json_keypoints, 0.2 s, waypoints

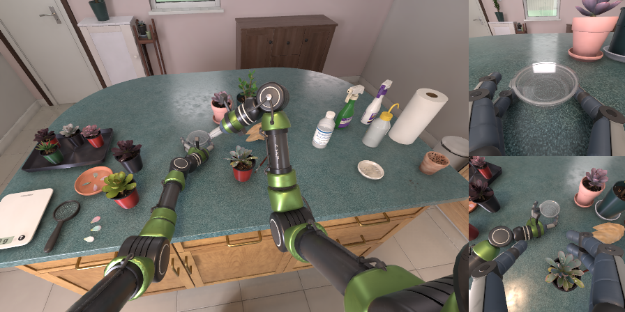R 677 -52 1138, 61 32 -73, 53 -84 7, 62, tips 0 -40 146, 12 39 147, -12 39 146. L 871 41 921, 97 -2 -23, -4 -99 -11, 91, tips 0 46 146, 12 -77 145, -12 -48 149. Camera 116 -12 1599, 68 -10 -72, -15 -99 0
{"right": {"points": [604.4, -89.7, 1225.1, 655.7, -17.0, 1134.8, 699.1, -86.1, 1140.9], "thumb": [0.0, -40.1, 145.6], "index": [11.5, 38.5, 146.6], "middle": [-11.5, 39.2, 146.2]}, "left": {"points": [754.5, 43.1, 948.7, 868.6, -14.3, 914.5, 873.6, 96.3, 926.5], "thumb": [0.0, 46.2, 145.8], "index": [11.5, -76.9, 145.3], "middle": [-11.5, -47.6, 148.8]}}

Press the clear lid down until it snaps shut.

{"right": {"points": [605.7, -90.6, 1225.2, 656.1, -17.4, 1134.7, 700.3, -86.5, 1140.8], "thumb": [0.0, -40.7, 145.6], "index": [11.5, 39.2, 146.6], "middle": [-11.5, 39.3, 146.1]}, "left": {"points": [762.0, 39.5, 949.3, 876.4, -10.4, 915.6, 880.7, 84.8, 926.0], "thumb": [0.0, 44.1, 145.4], "index": [11.5, -77.1, 145.2], "middle": [-11.5, -44.0, 148.3]}}
